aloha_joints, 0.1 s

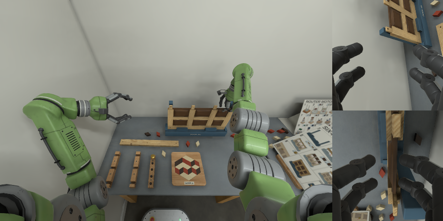R joints 19 58 29 19 50 -134 31, 669 -394 306, 1 0 -100, 100 -1 1, 30, tips 18 -23 146, 18 23 146, -18 23 146, -18 -23 147. L joints 29 -20 83 81 119 -139 40, 495 179 475, 53 -70 -48, -60 9 -79, 64, tips 18 40 147, 18 -40 147, -18 -40 147, -18 40 147. Torso joints 847. Base. Head 0 45. Camera 117 0 837, 71 0 -71, 0 -100 0
[0.512, -0.347, 1.453, 1.406, 2.085, -2.429, 0.701, 0.51, 0.018, 0.040, 0.147, 0.018, -0.040, 0.147, -0.018, -0.040, 0.147, -0.018, 0.040, 0.147, 0.324, 1.009, 0.503, 0.339, 0.866, -2.333, 0.546, 0.24, 0.018, -0.023, 0.146, 0.018, 0.023, 0.146, -0.018, 0.023, 0.146, -0.018, -0.023, 0.147, 0.847, 0.000, 0.000, 0.000, -0.001, 0.785]

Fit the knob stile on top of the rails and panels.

[0.405, -0.341, 1.457, 1.314, 2.029, -2.504, 0.897, 0.51, 0.018, 0.040, 0.147, 0.018, -0.041, 0.147, -0.018, -0.041, 0.147, -0.018, 0.041, 0.147, 0.336, 0.903, 0.666, 0.326, 0.934, -2.419, 0.596, 0.24, 0.018, -0.023, 0.146, 0.018, 0.023, 0.146, -0.018, 0.023, 0.146, -0.018, -0.024, 0.147, 0.847, 0.000, 0.000, 0.000, 0.000, 0.785]
